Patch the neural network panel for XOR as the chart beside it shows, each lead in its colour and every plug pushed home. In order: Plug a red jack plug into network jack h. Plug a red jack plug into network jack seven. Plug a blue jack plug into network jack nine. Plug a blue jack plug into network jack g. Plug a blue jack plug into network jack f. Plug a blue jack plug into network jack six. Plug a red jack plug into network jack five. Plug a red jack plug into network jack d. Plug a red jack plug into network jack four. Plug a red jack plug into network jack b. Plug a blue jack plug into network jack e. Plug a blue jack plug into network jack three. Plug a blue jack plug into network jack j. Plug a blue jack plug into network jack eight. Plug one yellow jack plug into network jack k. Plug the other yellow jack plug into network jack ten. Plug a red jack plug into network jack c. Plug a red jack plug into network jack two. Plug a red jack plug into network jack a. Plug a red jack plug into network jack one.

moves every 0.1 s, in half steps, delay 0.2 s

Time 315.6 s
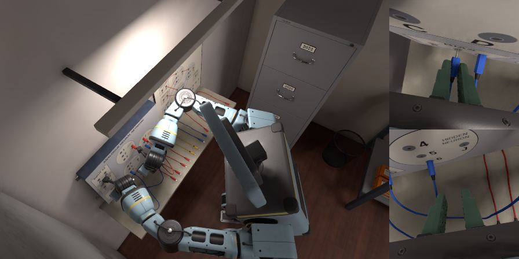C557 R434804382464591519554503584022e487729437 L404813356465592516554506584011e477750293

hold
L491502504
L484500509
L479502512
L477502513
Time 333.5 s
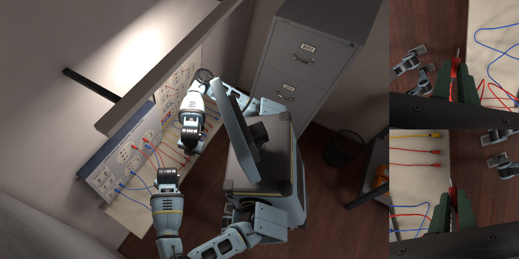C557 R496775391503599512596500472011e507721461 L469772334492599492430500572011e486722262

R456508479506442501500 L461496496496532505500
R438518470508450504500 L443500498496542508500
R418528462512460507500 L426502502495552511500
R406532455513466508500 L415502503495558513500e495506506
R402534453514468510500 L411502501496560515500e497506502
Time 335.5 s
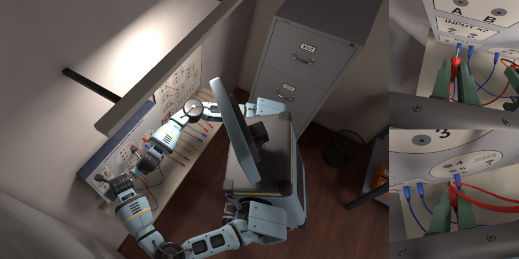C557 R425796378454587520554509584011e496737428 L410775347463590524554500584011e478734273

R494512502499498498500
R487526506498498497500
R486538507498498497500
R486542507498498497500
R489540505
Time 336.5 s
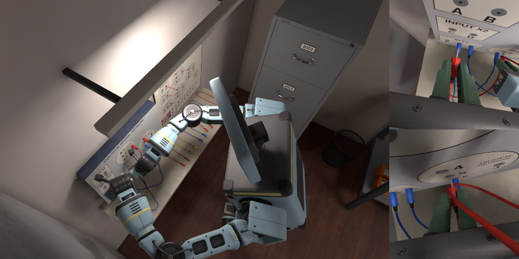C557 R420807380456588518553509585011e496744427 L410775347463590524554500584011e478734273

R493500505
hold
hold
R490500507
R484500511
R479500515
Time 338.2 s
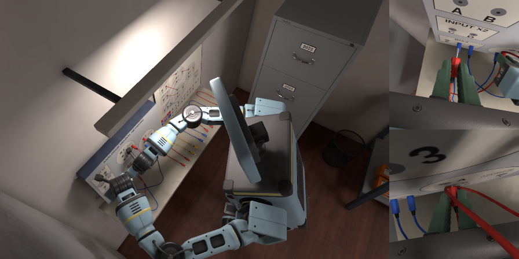C557 R418807381457588518553509585011e496745426 L410775347463590524554500584011e478734273

R495500503
R488500508
R481500511
R479500512
R481500511
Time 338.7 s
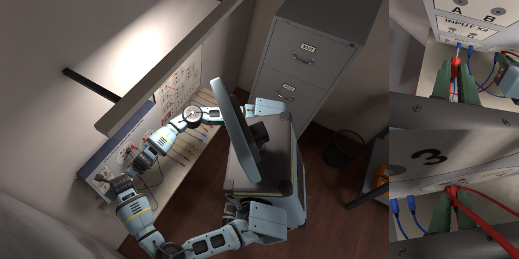C557 R418807381458589517553509585011e496745425 L410775346463590524554500584011e478734273

R488500508
R495500503
R497500502
hold
hold
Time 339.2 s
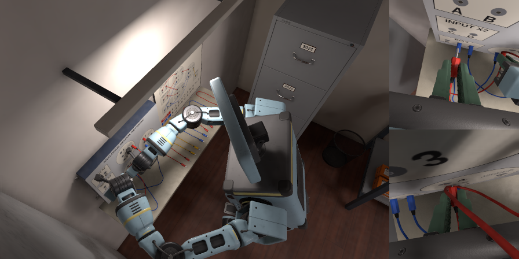C557 R418807381457589517553509585011e496745425 L410775347463590524554500584011e478734273

R498500501
R500500500
R498500501
R493500505
R487500509
R482500512
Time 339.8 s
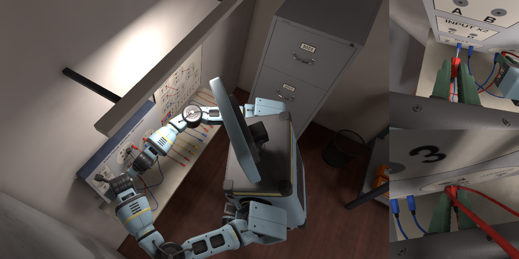C557 R418807381457589517552509585011e496745426 L410775347463590524554500584011e478734273

R479500512
R482500510
R490500507
R495500503
R497500502
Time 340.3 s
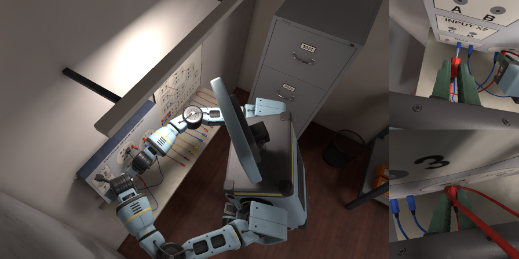C557 R418807381458589517553508585011e496745424 L410775346463590524554500584011e478734273

hold
hold
R500500500
R505500497
R513498491
R525496483
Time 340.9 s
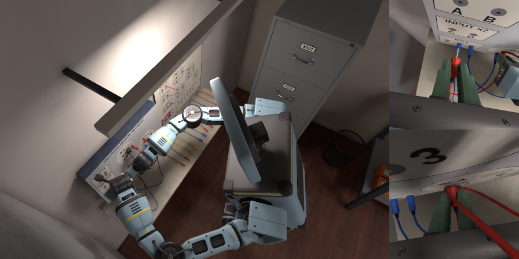C557 R418807381457589517553509585011e496745426 L410775347463590524554500584011e478734273

R538492474499500498500
R546490471498500497500
R551490468497500495500
R552488467
R554486465499500496500
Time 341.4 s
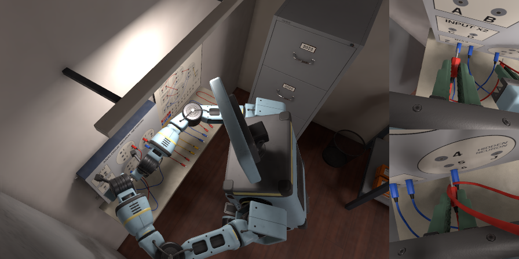C557 R425806377457589517552509585011e496742427 L410775347463590524554500584011e478734273

R556486464498498494500
R553488464
R548488467498500497500
R538492474498500497500
R526494485
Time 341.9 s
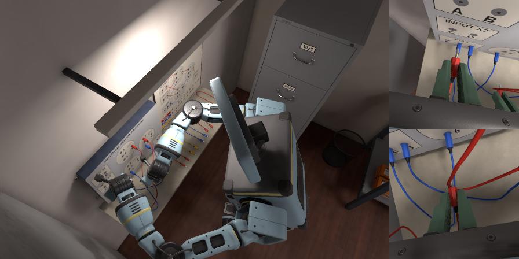C557 R440802367460591515552509585011e496739427 L410775347463590524554500584011e478734273

R513498491
hold
R500500500
hold
hold
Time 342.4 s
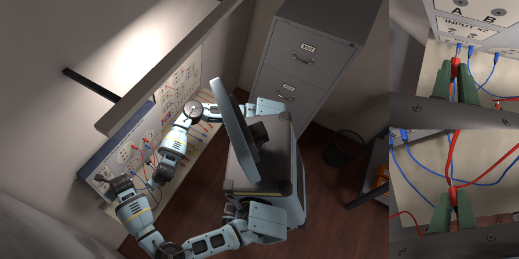C557 R446801363462591514552509585011e496737426 L410775347463590524554500584011e478734273

R505496497e502490499
R512492492
R523486484
R531484479
R536480478
R534480479
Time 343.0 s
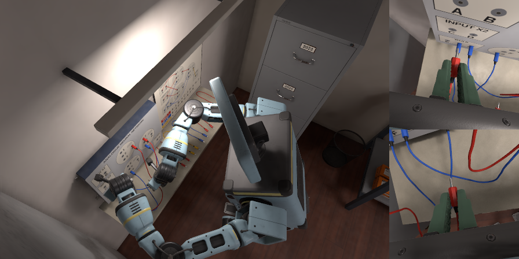C557 R448799362462591514552509585011e496735426 L410775347463590524554500584011e478734273

R526484482
R516490489
R508496494
hold
hold
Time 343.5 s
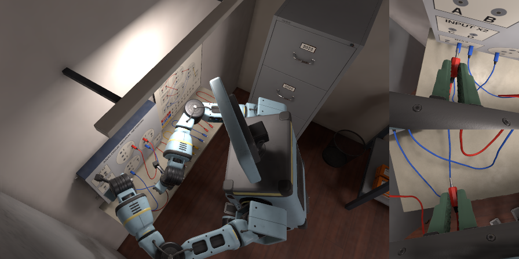C557 R456795357462591514552509585011e497732423 L410775347463590524554500584011e478734273

hold
hold
hold
R491500501 L498500497
R480500502 L495500493
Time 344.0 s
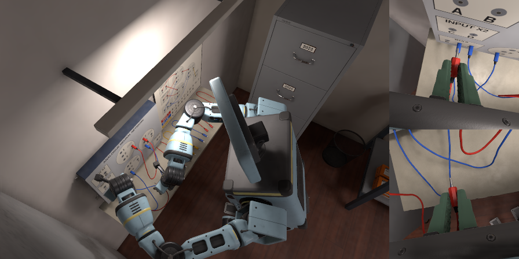C557 R456795357462591514552509585011e497732423 L410775347463590524554500584011e478734273

R463502503501502502500 L493500490
R448504506 L491500487
R442504511502502503500 L490500485
R441506516 L492500488
R444508524502500503500 L495500493
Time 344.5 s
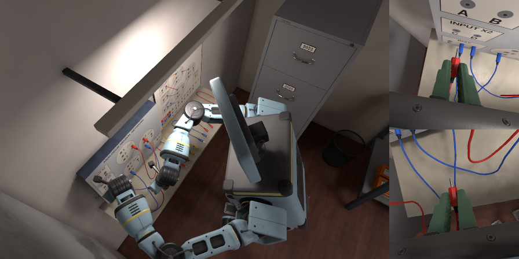C557 R449795358461591515553509584011e497734421 L409775345463590524554500584011e478734272

R447508532502500503500
R449508535503502505500
R453508537
R461510539502500503500
R466510543502500506500
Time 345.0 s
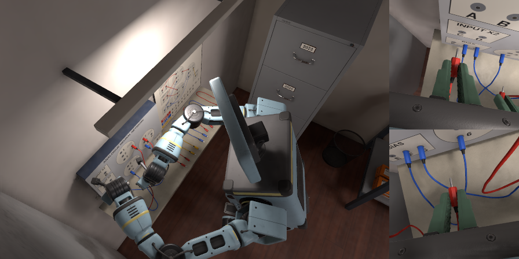C557 R434797364459590518554508584011e496737420 L407775343463590524554500584011e478735272

R472510541
R479508536502500503500
R486506529
R491504518501500502500
R494502509
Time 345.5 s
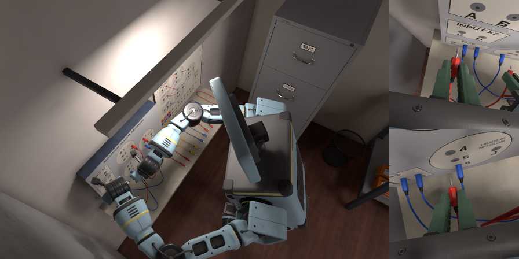C557 R425800375456588519554509584011e496739425 L407775343463590524554500584011e478735272

hold
hold
hold
hold
hold
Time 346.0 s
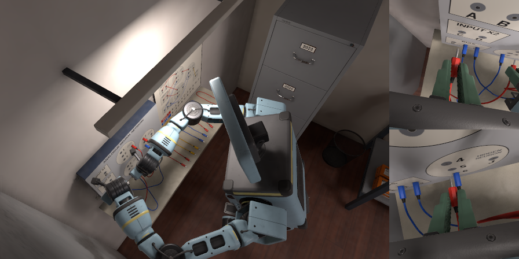C557 R424801377455587520554509584011e496739426 L407775343463590524554500584011e478735272

hold
R495510506499498498500
R488522511498498497500
R486532512
R487532509
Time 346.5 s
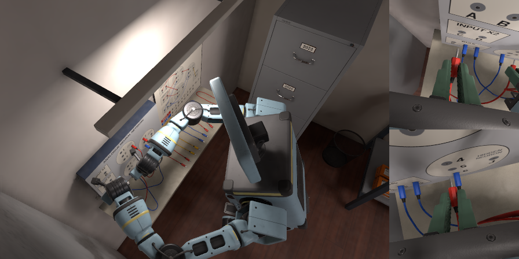C557 R423801378456588519553509584011e496739426 L407775343463590524554500584011e478735272

R488520508
R488508508
R490500507
R492500506
R493500505
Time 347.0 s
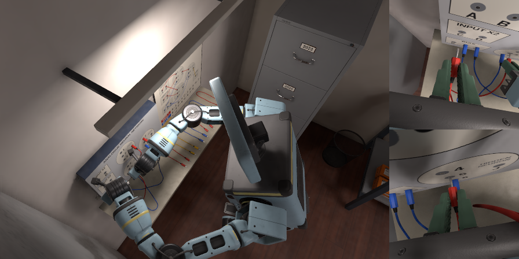C557 R420807380457588518553509584011e496744426 L407775343463590524554500584011e478735272

R495500503500500500500
hold
hold
hold
R490500507
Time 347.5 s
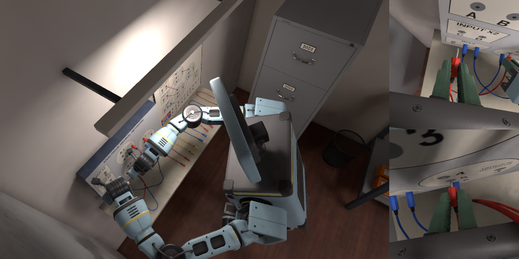C557 R419807381457589518553509584011e496744425 L408775343463590524554500584011e478735272

R484500511
R479500515
R477500516
R477500516
hold
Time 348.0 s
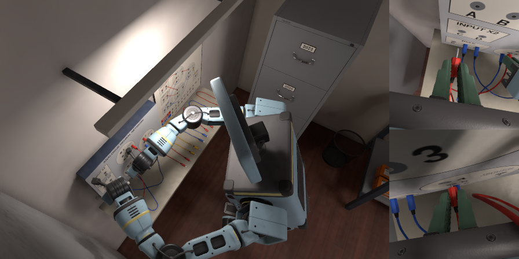C557 R418807381458589518553508584011e496744425 L408775343463590524554500584011e478735272

R492500506
R498500504
R499500503
hold
hold
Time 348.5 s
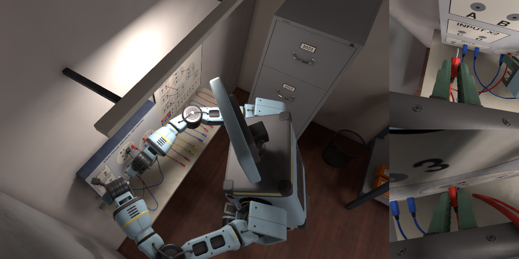C557 R417807382457589518553509584011e496744425 L407775343463590524554500584011e478735272

hold
R499500503502500499511
hold
R500500500
hold
R501496497
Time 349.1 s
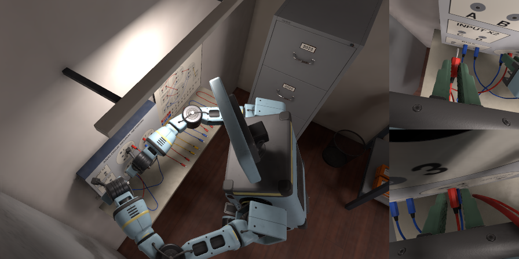C557 R417807382457589518553508585022e496744425 L407775343463590524554500584011e478735272

R505488497
R514478495 L501500502
R525466495 L504502509
R540460494503502501500 L506504523
R555464499506502501500 L508508543e493496525
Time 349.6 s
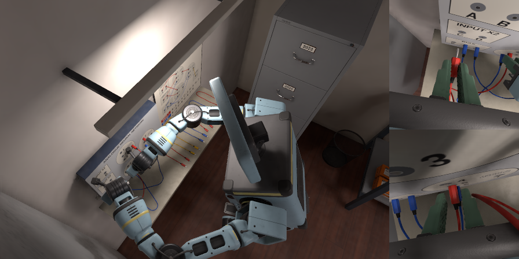C557 R418805382457588518553508585022e496743426 L407775343463590524554500584011e478735272

R559474501506502501500 L508508550e492494530
R547484502506502501500 L508506543e492496527
R530490501 L505504528501500502500
hold
R503500501
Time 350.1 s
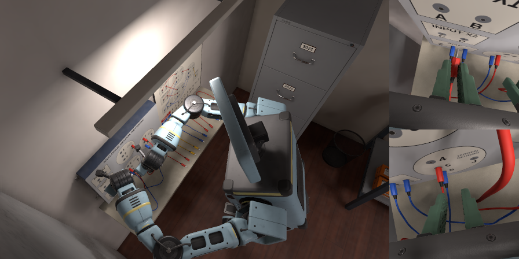C557 R431797381456587522554506584022e497735433 L409777353463590524554500584011e476734278

hold
hold
hold
L496510505499500498500
L491522508
L488534511499502498500
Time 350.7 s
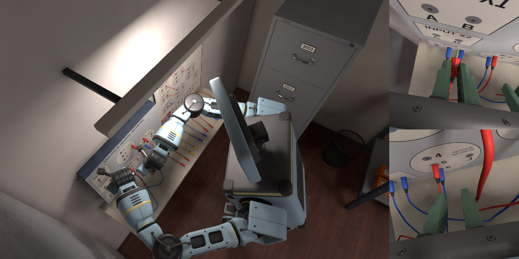C557 R433796381456587523554505584022e497734433 L410777354462589525554500584011e476734278

L487538509499502498500
L490532507
L495524506
L493510505
L490504507
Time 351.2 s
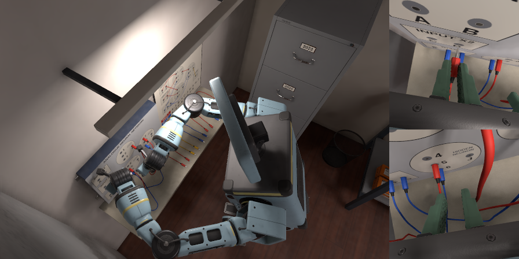C557 R433796381456587523554505584022e497734433 L407785357464590524555499584011e474738282

L490500507
L492500506
hold
hold
hold
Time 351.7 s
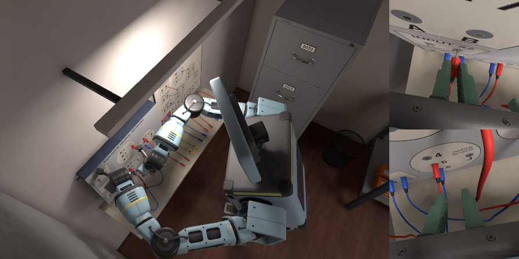C557 R433796381456587523554505584022e497734433 L405787358464590524555499584011e474739285

L491502504
L484502509
L480502514
L479502515
L479502512
hold
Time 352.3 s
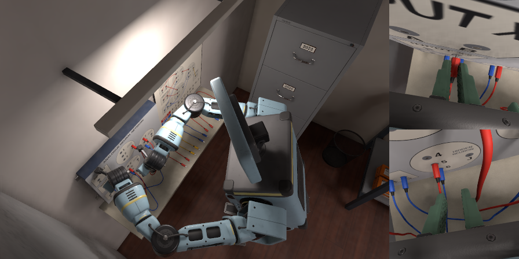C557 R433796381456587523554505584022e497734433 L404787359465591524555499584011e473739288

L492502503
L499502498
L502502499
hold
hold
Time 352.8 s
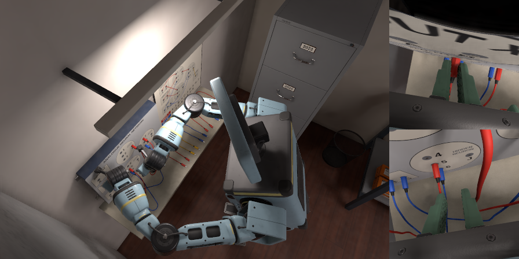C557 R433796381456587523554505584022e497734433 L403787359464590524555500584011e473739288

hold
hold
L500502500500500500511
hold
L500500500
hold
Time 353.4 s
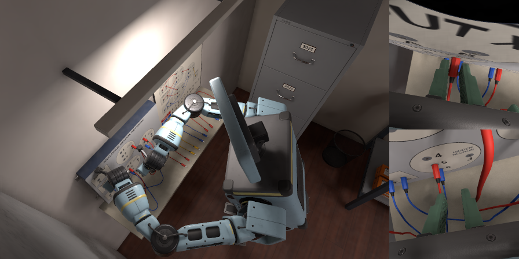C557 R433796381456587523554505584022e497734433 L403787359464590524554500584022e473739287

L502494499
L503490498
R503500498 L510480493499498498500
R511498495502502499500 L518472488499496498500
R527496486501504497500 L529466478498492497500
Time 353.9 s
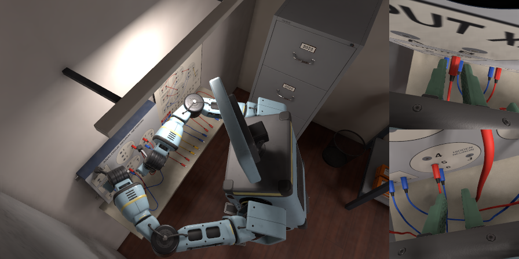C557 R433796381456587523554505584022e497734433 L403785359464590524554500584022e473739287

R546494476498508497500 L541468467497486495500
R568490465497514495500 L552474459496480491500
R586488456497518492500 L559480452495474489500
R595488452496520491500 L563486450495470489500e517476457
R596488456494520492500e501494487 L564490451495468486500e519478460
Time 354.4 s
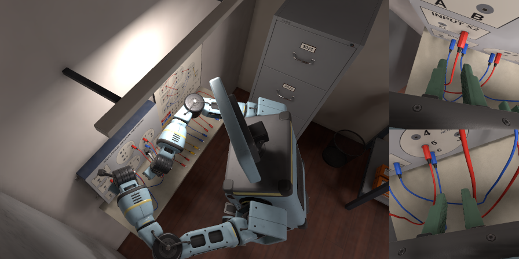C557 R445794375461589525561504579022e497732432 L414778351466592517543500590022e476733279

R590490472493524490500e501488487 L565496458497464485500e516482467
R578494497492532488500e501492502 L569506467497454485500
R560494527489540488500 L570510481498444487500
R547504558487546487500 L570526493500434486500
R536504577482550488500 L570530503501428487500
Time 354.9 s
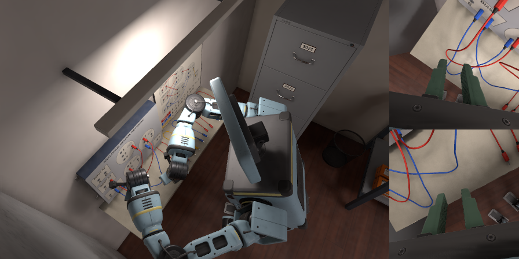C557 R468791369475593527578503562022e497729428 L432776340473596503508499600022e480728270

R533506587482554488500 L572534506504424488500
R531508588482556491500 L571534505505424489500
R531506583481556494500 L569532506507424488500e497504507
R527506571483558497500 L561530507506426491500e497500507
R523508555486562497500 L550524509505428494500
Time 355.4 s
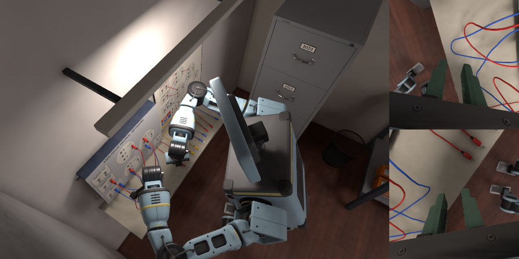C557 R478793390495598518598501518022e501733451 L451784341486599491444499583022e479730271

R517506535490566500500 L538518510505432497500
R511508516494572499500 L527514508505436497500
R511508505497576499500 L521508510503438498500
R513512501498578501500e506498508 L522510514502438499500
R516514499498578501500 L529512521503438501500
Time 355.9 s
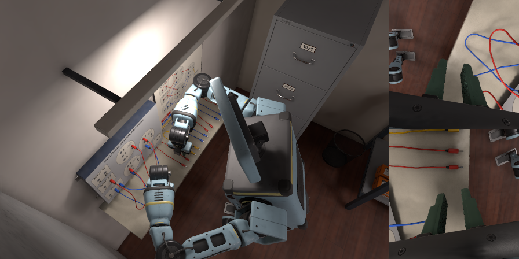C557 R483795400504600508591500458022e508736468 L462790343496599490406500533022e478731272

R520518498497578502500 L538516527504438499500
R528526498497578502500 L547522533506440501500e492500517
R530528498498578504500 L555526538506440501500e493500525
R532528497499572506500 L558524538506442501500e491504523
R529524497499564506500 L551522535506450501500e493502525
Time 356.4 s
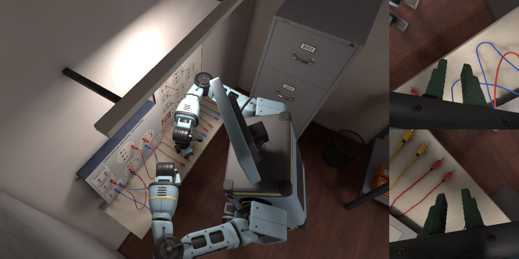C557 R488800400507600502539500408022e510738472 L472794350501600493403499477022e477731277

R522522497498550504500 L541518528504462502500e493504522
R513512498499532503500 L525510519503474501500e496502515
R509510499500518500500 L515508511502484499500
R502502499500508500500 L505502504
hold
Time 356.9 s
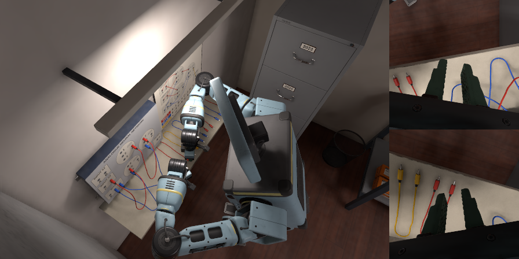C557 R495805400503600500494500400022e511740474 L483799358502600497418500443022e475732283

hold
B500500499
B497499489
B492496472
B487494455
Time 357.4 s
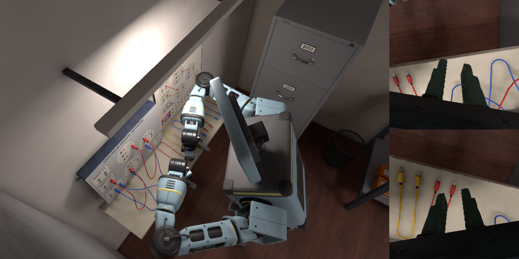C557 R495805400503600500491500400022e511740475 L483799358502600497418500443022e475732284

B485493448
B486494450
B490495462
B495498481
hold
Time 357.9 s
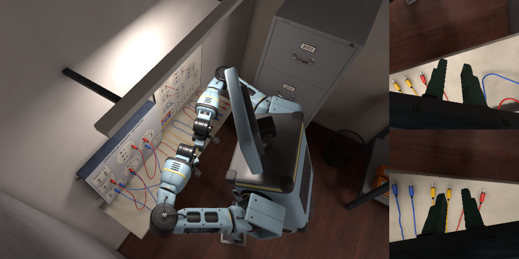C557 R510805415503600499475500403022e536740485 L492799376502600496410500457022e471732302

hold
hold
hold
hold
R493508500499504496500 L497506502497500499500
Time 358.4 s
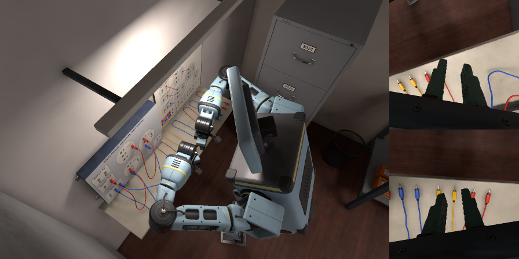C557 R511805417503600499474500404022e541740487 L492799378502600496409500458022e470732306

R483518497496510491500 L492514503493500497504
R469536494492518481500 L487526506489502495500
R457550493489526474503 L482536510485504493505
R444564492485534467500 L477546513480504492500
R437570490481538465500 L474550515477504491503
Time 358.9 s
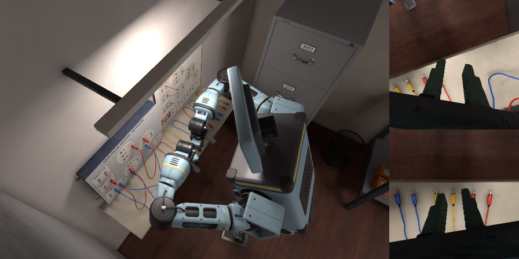C557 R507811416513599495464500407022e539744485 L490803379504599490409500459030e470734309

R443568491480536468500 L476548514479504490500
R451558492480530475500 L481540511481504494500
R465540495486522483500 L487528506488502496500
R478524496490514490500 L491516504493500497500
R489510498 L496508501
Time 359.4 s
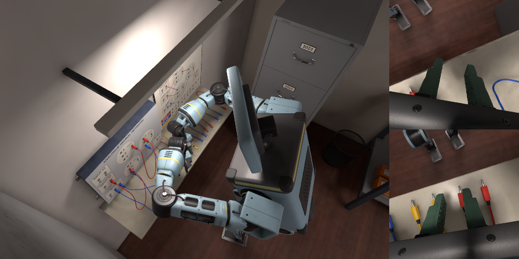C557 R493828413536589472437500422025e533760476 L484815382511595472407500463033e470742322

R497504499
hold
R500500500500500500500
hold
hold
R502512499
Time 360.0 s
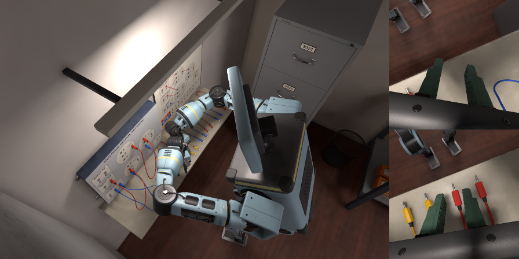C557 R491830413537587467434500425025e532764473 L484816382512595470407500463033e470743325

R503526501500500500497
R503538501500502500500
R501542502
R498532501
R497518502
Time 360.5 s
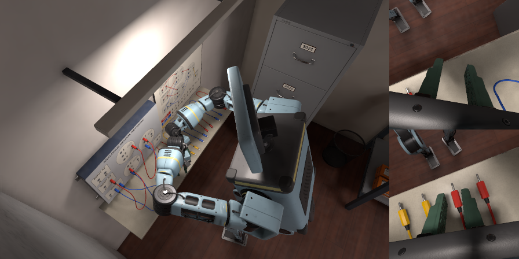C557 R491835413537587467434500425022e532766473 L484816382512595470407500463033e470743325

R497506502
hold
R500502500501500502478
hold
hold
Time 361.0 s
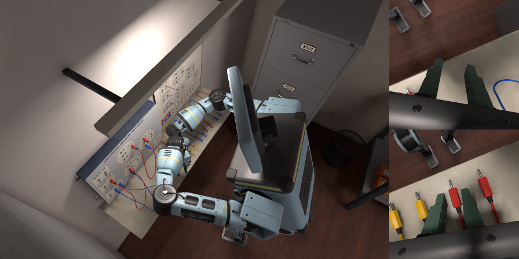C557 R491839413537587467434500425022e532769472 L484816382512595470407500463033e470743325

hold
hold
hold
R502494499
R505484497 L498502501
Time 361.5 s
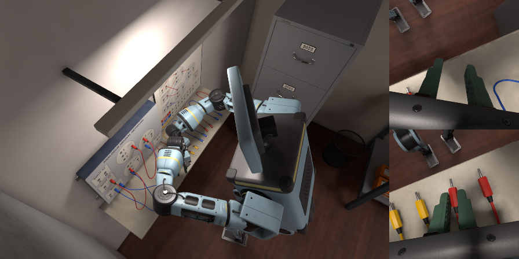C557 R491839413537587468434500425011e532768472 L484816382512595470407500463033e470743325

R512472499 L499504506497500499500
R521466505 L502508513
R532468522499504498500 L504518527496498498500
R540474538 L506526540493496497500
R547484550499506498500 L508534550491496497500
